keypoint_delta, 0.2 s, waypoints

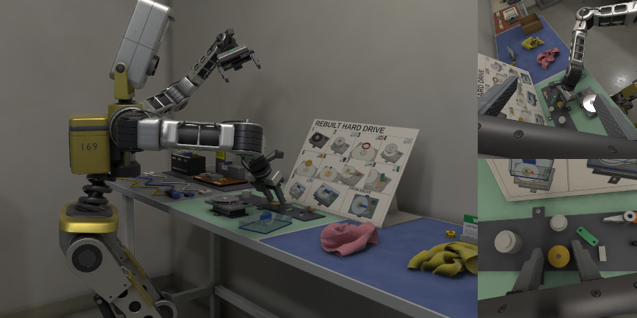R 126 421 1783, 40 81 42, 72 0 -69, 42. L 12 1 1922, 30 53 -79, -92 39 -8, 110. Base. Camera 1259, 0 16 99, 100 0 0

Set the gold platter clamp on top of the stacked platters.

R499504500 L500500500 B500500500
